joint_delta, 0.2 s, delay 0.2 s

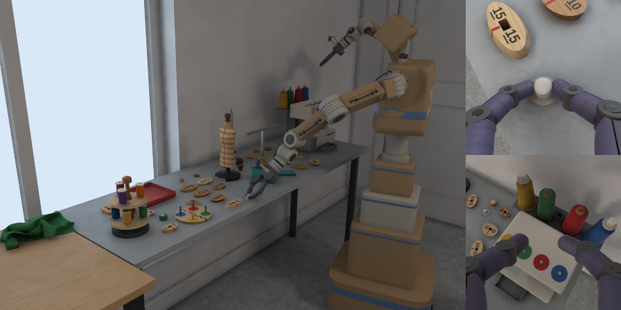R joints 149 54 -110 106 -71 12 -139, 488 -323 481, 68 18 -71, 26 -97 0, 28, tips 0 -23 146, 0 22 147. L joints 74 53 -121 61 -21 -29 -123, 502 636 18, 50 50 -71, 71 -70 0, 13, tips 0 15 146, 0 -15 147. Torso joints 484. Base. Camera -193 2183 721, 43 -85 -30, -89 -45 0

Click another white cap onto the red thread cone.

R500500500501500500500501t500500501i500500500 L543530503559472481487487t500494498i500510497 B500500500
